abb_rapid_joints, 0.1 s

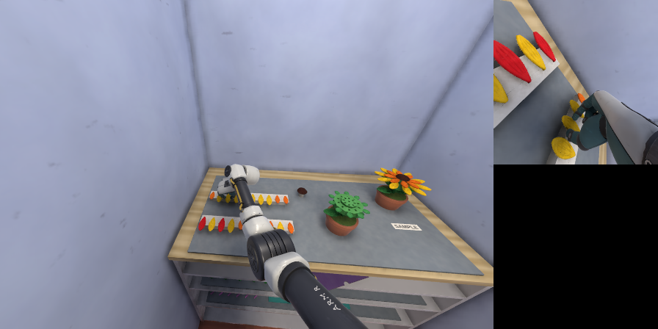R joints 57 -12 46 21 -69 -77, 700 -30 46, 37 -9 -93, 25 97 0, 9, tips 15 29 124, 15 63 126, 6 43 72, -10 40 64, -21 40 58. Torso joints 345. Base. Head -10 31. Camera 101 -17 626, 82 -15 -55, -17 -99 1
MoveAbsJ [56.7,-12.2,46.3,20.7,-69.0,-76.9], vmax, fine, tool0;
g_MoveTo 9.0;
Set_thumb [15.1,29.4,124.4];
Set_index [15.4,63.4,125.5];
Set_middle [6.2,43.5,72.2];
Set_ring [-10.1,40.4,63.6];
Set_little [-21.1,39.7,57.7];
Set_torso [344.6];
Set_base [0.0,0.0,0.0];
Set_head [-9.9,30.9];

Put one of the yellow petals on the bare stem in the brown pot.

MoveAbsJ [56.7,-12.4,46.9,20.5,-69.5,-76.6], vmax, fine, tool0;
g_MoveTo 0.0;
Set_thumb [15.9,35.7,123.4];
Set_index [16.2,57.5,124.4];
Set_middle [6.2,43.5,69.2];
Set_ring [-10.1,40.4,61.9];
Set_little [-20.6,39.4,56.6];
Set_head [-9.8,30.9];
